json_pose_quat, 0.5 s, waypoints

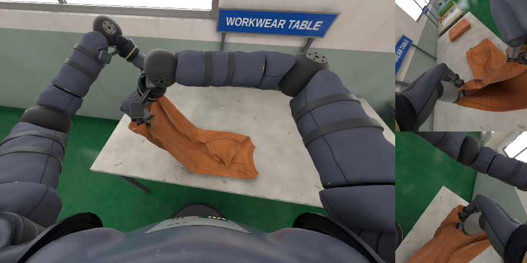R 395 181 318, 0 1 -100, 20 98 1, 3, tips 15 33 125, 22 50 125, 4 51 127, -13 48 121, -28 49 110. L 573 163 319, 0 0 -100, 2 100 0, 1, tips 14 -36 125, 20 -52 126, 3 -52 126, -12 -47 122, -28 -49 110. Base. Head 0 55. Camera 122 1 664, 57 0 -82, 0 -100 0
{"right": {"position": [0.395, 0.181, 0.318], "rotation": [0.001, 0.098, 0.995, 0.003], "gripper": 0.003, "thumb": [0.015, 0.033, 0.125], "index": [0.022, 0.050, 0.125], "middle": [0.004, 0.051, 0.127], "ring": [-0.013, 0.048, 0.121], "little": [-0.028, 0.049, 0.110]}, "left": {"position": [0.573, 0.163, 0.319], "rotation": [0.000, -0.011, -1.000, -0.002], "gripper": 0.001, "thumb": [0.014, -0.036, 0.125], "index": [0.020, -0.052, 0.126], "middle": [0.003, -0.052, 0.126], "ring": [-0.012, -0.047, 0.122], "little": [-0.028, -0.049, 0.110]}, "base": [0.000, 0.000, 0.000], "head": [0.001, 0.961]}

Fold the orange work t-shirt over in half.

{"right": {"position": [0.380, 0.133, 0.315], "rotation": [-0.001, 0.078, 0.997, -0.001], "gripper": 0.000, "thumb": [0.017, 0.056, 0.117], "index": [0.020, 0.042, 0.121], "middle": [0.005, 0.041, 0.122], "ring": [-0.013, 0.047, 0.121], "little": [-0.028, 0.050, 0.109]}, "left": {"position": [0.560, 0.122, 0.315], "rotation": [0.000, 0.009, -1.000, -0.002], "gripper": 0.000, "thumb": [0.016, -0.055, 0.118], "index": [0.020, -0.040, 0.122], "middle": [0.004, -0.046, 0.123], "little": [-0.028, -0.050, 0.110]}, "head": [-0.001, 0.960]}
